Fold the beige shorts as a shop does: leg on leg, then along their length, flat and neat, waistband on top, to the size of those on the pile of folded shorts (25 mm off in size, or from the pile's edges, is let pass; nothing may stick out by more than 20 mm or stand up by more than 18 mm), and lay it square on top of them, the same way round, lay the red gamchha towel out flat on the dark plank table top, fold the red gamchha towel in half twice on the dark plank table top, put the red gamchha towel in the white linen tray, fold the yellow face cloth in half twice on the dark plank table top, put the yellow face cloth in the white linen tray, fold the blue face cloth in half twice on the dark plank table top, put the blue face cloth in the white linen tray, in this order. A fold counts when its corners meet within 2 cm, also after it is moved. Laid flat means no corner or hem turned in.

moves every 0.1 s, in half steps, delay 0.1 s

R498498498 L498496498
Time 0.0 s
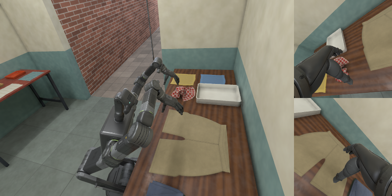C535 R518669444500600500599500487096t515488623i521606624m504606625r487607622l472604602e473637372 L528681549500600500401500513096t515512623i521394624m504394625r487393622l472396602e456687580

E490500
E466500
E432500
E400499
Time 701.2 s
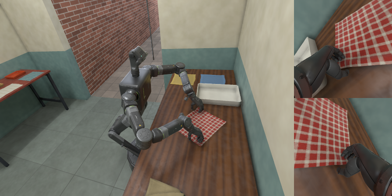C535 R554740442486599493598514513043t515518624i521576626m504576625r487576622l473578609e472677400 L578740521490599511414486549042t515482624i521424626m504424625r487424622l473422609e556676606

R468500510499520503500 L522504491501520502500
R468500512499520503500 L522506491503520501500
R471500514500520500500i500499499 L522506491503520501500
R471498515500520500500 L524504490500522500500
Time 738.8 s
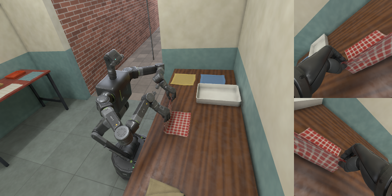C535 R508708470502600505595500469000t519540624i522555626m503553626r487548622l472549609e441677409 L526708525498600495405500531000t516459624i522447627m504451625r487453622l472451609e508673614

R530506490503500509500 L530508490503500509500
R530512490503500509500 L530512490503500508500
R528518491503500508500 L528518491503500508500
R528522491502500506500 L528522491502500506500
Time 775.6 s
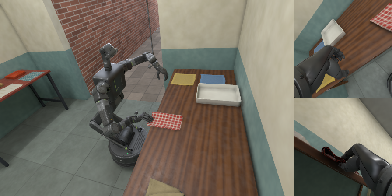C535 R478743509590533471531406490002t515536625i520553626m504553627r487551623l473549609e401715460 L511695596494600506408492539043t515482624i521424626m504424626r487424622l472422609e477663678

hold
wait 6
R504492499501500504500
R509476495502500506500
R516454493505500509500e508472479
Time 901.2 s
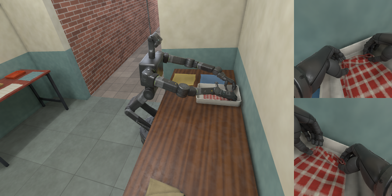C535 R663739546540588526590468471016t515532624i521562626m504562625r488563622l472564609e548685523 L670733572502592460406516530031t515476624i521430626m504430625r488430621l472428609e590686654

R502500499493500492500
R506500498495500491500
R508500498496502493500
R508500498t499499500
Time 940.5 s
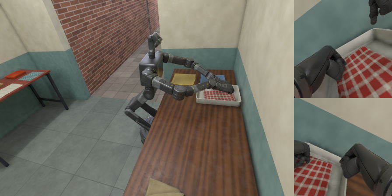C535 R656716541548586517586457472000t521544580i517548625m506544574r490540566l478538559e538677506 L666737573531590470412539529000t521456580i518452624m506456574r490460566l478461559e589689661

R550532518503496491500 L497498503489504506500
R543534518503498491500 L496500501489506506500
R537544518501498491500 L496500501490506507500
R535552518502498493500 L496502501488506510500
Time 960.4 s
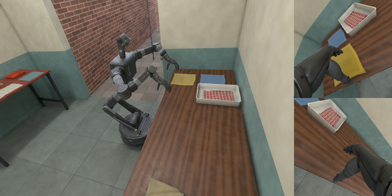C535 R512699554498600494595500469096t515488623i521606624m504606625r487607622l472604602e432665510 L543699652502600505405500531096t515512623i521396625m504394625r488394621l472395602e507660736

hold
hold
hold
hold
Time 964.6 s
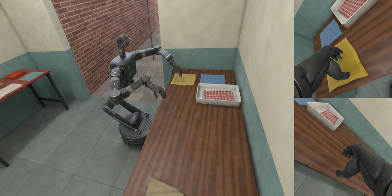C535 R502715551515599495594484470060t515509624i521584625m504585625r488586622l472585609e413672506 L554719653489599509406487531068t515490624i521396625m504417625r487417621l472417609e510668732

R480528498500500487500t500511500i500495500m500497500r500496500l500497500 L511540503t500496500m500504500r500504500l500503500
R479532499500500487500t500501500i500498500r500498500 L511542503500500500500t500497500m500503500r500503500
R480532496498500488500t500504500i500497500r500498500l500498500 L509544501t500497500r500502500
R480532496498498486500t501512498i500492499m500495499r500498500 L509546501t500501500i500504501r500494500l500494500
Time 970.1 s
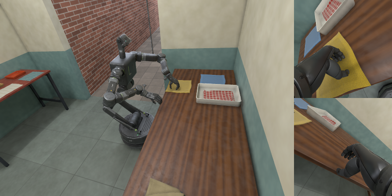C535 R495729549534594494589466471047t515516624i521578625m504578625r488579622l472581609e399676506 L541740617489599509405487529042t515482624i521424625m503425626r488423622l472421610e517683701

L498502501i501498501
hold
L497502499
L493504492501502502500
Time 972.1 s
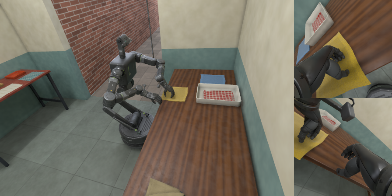C535 R495729549534594494589466471047t515516624i521578625m504578625r488579622l472581609e399676506 L523740584489599509406486533043t515482624i521424625m504424625r488423622l472421610e512687668

Li500499500
Lm500500499
L499494504
R499498503 L498480507
R498498507 L496470514500500500500
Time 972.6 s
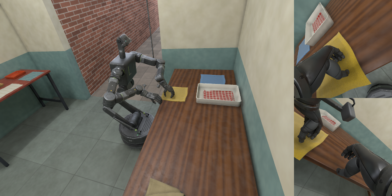C535 R495729549534594494589466471047t515516624i521578625m504578625r488579622l472581609e399676506 L523740584489599509406486533043t515482624i521423625m504424625r488423622l472421610e512687668

R497498511 L493470525499500496500m500500501
R497498516 L488478542496500493500i500501500
R497500518499500498500 L487484557492500488500e514496556
R498500520499500496500 L487490569490498482500t500501500e514498569
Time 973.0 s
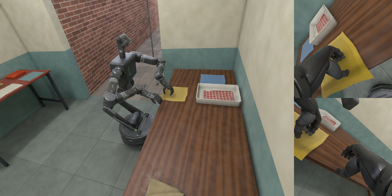C535 R495729550534594494589466471047t515516624i521578625m504578625r488579622l472581609e400677506 L521735590492599507406490533043t515482624i521424625m504424625r488423622l472421610e514685672

R498502520499500496500 L486492580489498478500m500499500e513502578
R497504522498500494500 L483494585486498477500i500499500r500499500e508508584
R497506524498500494500 L486494587486498475500e504508585
R498506526498500494500 L487496582485498473500e498508578
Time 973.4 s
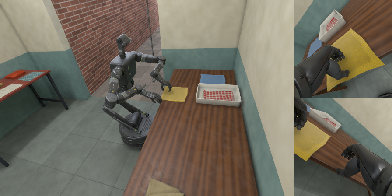C535 R494730554537593493588462471047t515516624i521578625m504578625r488579622l472581609e402679507 L519733605507600499405507532044t515483624i521424625m503423626r488423622l472421610e516686687

R498506528498500494500 L485498576488500475500
R500506538498500492500e532522507 L487500569488500476500t500501500l500499500
R502510552498500492500 L488504567491500478500
R507512567497498490500 L490510566491500478500
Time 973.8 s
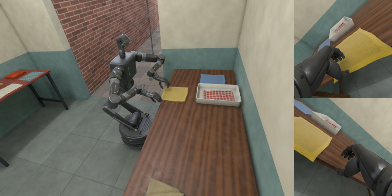C535 R494731560541591492586458472047t515516624i521578625m504578625r488579622l472581609e406683507 L517733619524596490408526530045t515483624i521423625m503423626r488423622l472421610e515687702

R511518579497500490500 L490514566491500478500
R512518584496500489500 L491516564491500478500i500499500m501499500r500499500e482512561
R511520585496500489500 L490518560490502476500e480512557
R507518575496500487500 L491518549490502476500
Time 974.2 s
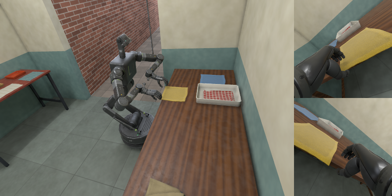C535 R497735575548587491583452473047t515516624i521578625m504578625r488579622l472581609e419696513 L516736631539591484414542528046t515484624i521423625m504423626r488422622l472420610e512690715

R504518559495500485500e544554547 L491518538490502476500
R502516539494500483500e526538534 L493514523490500476500
R498516520494500483500e507526521 L492514513492500475500
R496516508494500481500 L491514505491500473500
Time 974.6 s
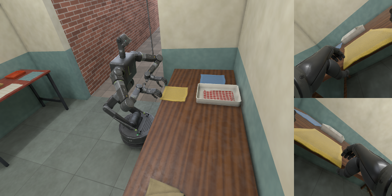C535 R498738586557582488578442475047t515516624i521578625m504578625r488579622l472581609e428707522 L515739638553582477422557525046t515484624i521422625m504422626r488422622l472420610e508694722

R494516502493500477500 L492514502491500471500e477544499
R492516502491500473500 L494516502490500470500e468552506
R492516502490500470500 L492516502490500470500e465554507
R492514502490500468500 L494514502490500468500e464550505
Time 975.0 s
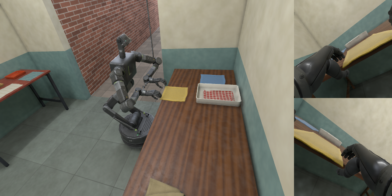C535 R497741586569571484567429478047t515516624i521578625m504578625r488579622l472581609e426711524 L514742638568569473435573522046t515484624i521422625m504422626r488422622l472420610e504702722

R494514502490500468500 L494514502490500468500e464548505
R494514502490500470500 L496514501490500470500e464544505
R496514501490500470500 L494514502491500471500e464542505
R496512501491500471500 L496512501492500475500e469534502
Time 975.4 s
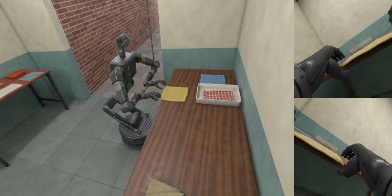C535 R497743586582553479550415484047t515516624i521578625m504578625r488579622l472581609e424716527 L514744639580551469452586516046t515484624i521422625m504422626r488422622l472420610e497711723

R496510501492500475500 L496510501493500479500e475528500
R498508501494500481500 L498508501494500481500e479522499
R499506503495500485500 L498506501496500487500e481518500
R508502498497500490500 L508502498497500490500e485512505
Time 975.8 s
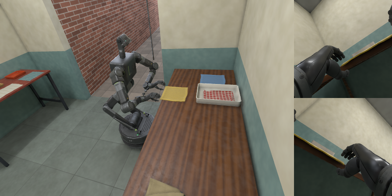C535 R497745587590538477536407488047t515516624i521578625m504578625r488579622l472581609e424719531 L513745639587537467465593512046t515484624i521422625m504422626r488422622l472420610e492717723

R521496493 L521496493e488508508
R536490488499500498500 L534490489e494500508
R540488487 L540488487
R534490489 L534490489
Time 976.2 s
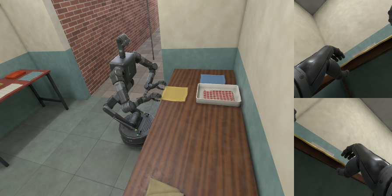C535 R501744585591534476532406489047t515516624i521578625m504578625r488579622l472581609e426719531 L518745637588534467467594511046t515484624i521422625m504422626r488422622l472420610e489719724

L520494496
hold
R498498501
hold
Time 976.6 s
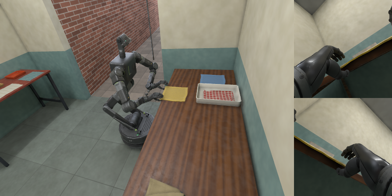C535 R504743584591534476532406489047t515516624i521578625m504578625r488579622l472581609e428718531 L521744636588534467467594511046t515484624i521422625m504422626r488422622l472420610e490718724

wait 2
R500500500 L499500498
L499502498
R500500500
hold
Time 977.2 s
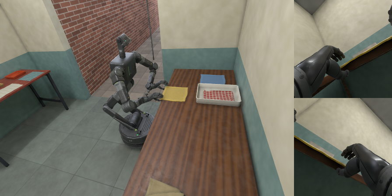C535 R504743584591534476532406489047t515516624i521578625m504578625r488579622l472581609e427718531 L521744636588534467467594511046t515484624i521422625m504422626r488422622l472420610e490718724

hold
Rt500502500i500499500r500498500l500498500 Lt500497500i500502500m500501500r500501500l501501500
Rt500508500i500496500m500498500 Lt501493499i500504499m500502499
Rt500504500m500495500r500496500l500496500 L498498501t500496500i500504500m500504500r500504500l500504500
R498500501t500509499i500495500m500497500 Lt500491499i500505499m500503499
Rt499500500i500499500l500497500 Lt500501500i500501500m500501500r500502500l500500499
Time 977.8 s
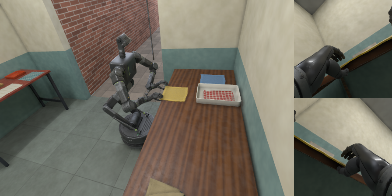C535 R504743584591534476533406489039t515521624i521574625m504575625r488575622l472578609e427718531 L521744636588534467467594511038t515479624i521426625m504425625r488424622l472423610e490718724

R496500501t499500500r500496500l500496500 L498498501t500501500r500504500l500503500
Rt500508498i500495499m500496499r500494500l500494500 L496498501t500493499i500504500m500503500r500506500l500506500
R496500501t500500501i500498500m500498500r500498500l500498500 Lt500501501i500501501m500502501r500502500l500502500
Rt500502501i500496501m500496501r500495500l500495500 L496500501t500498501i500503500m500504500r500505500l500505500
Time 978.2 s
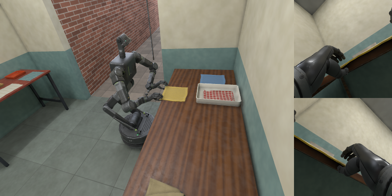C535 R504744584591534476533406489030t515527623i521570625m504572625r488570622l472572609e427718531 L521744636588534467467594511030t515474623i521429625m504427625r488430622l472428609e490718724

R497500499t500501501i500497501m500496501r500495500l500495500 Lt500499501i500504500m500505500r500505500l500505500
R497500499t500504500i500495500m500494500r500495500l501495500 Lt500496500i500505500m499505500r500505500
R496500501498500501500t500505500i500493500m500494500r500495500l501495500 L498498501498500501500t500496500i500504500m499505500r500505500l500505500
Rt500504500i500494500m500494500r500495500l500495500 L496498501t500496500i500504500m500505500r500505500l500505500
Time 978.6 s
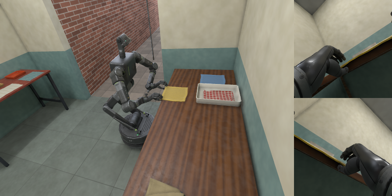C535 R503744584591534476533406489024t515528624i521566626m504567626r488565622l472567609e427718531 L520744636588534467467594511024t515473624i521434625m504433625r488435622l472433609e490718724

Rt500504500i500494500m500494500r500495500l500496500 Lt500496500i500505500m500505500r500505500l500505500
R498500501t500504500i500493500m500494500r500495500l500496500 L498498501t500496500m500505500r500505500l501506500
R496500501t500505500m500494500r500496500l500496500 L498498501t500496500i500505500m500505500r500505500
Rt500505500i500493500m500494500r500495500l500496500 Lt500496500i500505500m500505500r500505500l500506500
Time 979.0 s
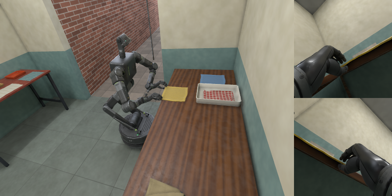C535 R503744584591534476533406490011t515533624i521558626m504559626r488558622l472561609e427718531 L520744636588534466467594510014t515468624i521439625m504439625r488441622l472440609e489719724

Rt500505500i500493499m500494499r500495500l500495500 L498500501t500496500i500505500m500505500r500505500l500505500
Rt500505500i500492499m500494500r500494500l500495500 L498500501t499496500i500505500m500505500r500505500l500505500
Rt500506500i500493498m500493499r500494500l500495500 Lt499495500i500505500m500505500r500505500l500506500
Rt500508499m500493499r500494500l500495500 Lt500495500i500506500m500506500r500505500l500506500
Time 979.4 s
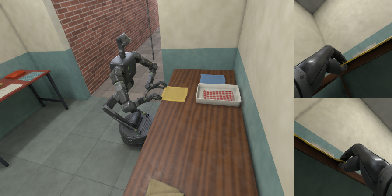C535 R503744585591534476533406490003t515536625i521553626m504555627r488552622l472555609e427718531 L519744637588534466467594510003t515463624i521445626m504445626r488448622l472446609e489719724

Rt501512497i499493498m500495498l500495500 L500498500t500495500i500506499m500506500r500505500
Rt502525490i498486495m501491495 Lt500493499i500508498m500506499
Rt504537482i498479491m501487493l501498500 Lt500492499i500506498m500504499
Rt505539479i498478489m501485492 Lt501481493i498512496m501506497
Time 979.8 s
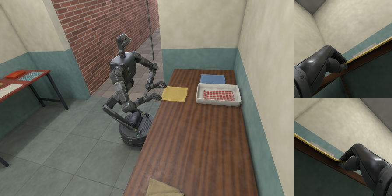C535 R503744585591534476532406490000t515538625i520552626m504554627r488547622l472549609e427718531 L519744637588534466467594510000t515463626i522447626m503449627r488453622l472451609e489719724

Rt505538480 Lt503468485i497518492m501510494
Lt505460479i497523489m502513493
Lt504462480
Li496522490m503509495
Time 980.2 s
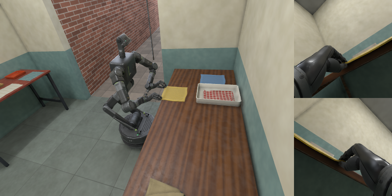C535 R503744585591534476532406490000t515539625i522552626m504555627r488547622l473549609e427718531 L519744637588534466467594510000t516458625i522449626m502452625r488454622l472451609e489719724

Lm503509495
hold
hold
hold
